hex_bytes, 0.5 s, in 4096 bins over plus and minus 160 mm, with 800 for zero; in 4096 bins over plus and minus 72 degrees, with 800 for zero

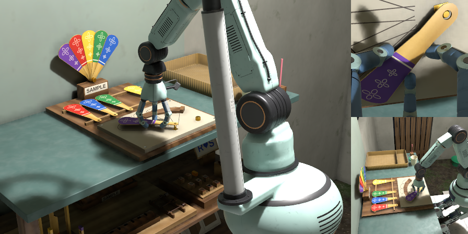R -79 712 1584, -1 100 0, 0 0 -100, 48, tips 0 -32 147, 27 17 146, -26 17 146. Base. Camera 773, 0 40 92, 100 1 0

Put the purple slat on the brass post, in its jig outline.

7FF801868800800800AF88007CF80880580E7FB7F682180B800800800
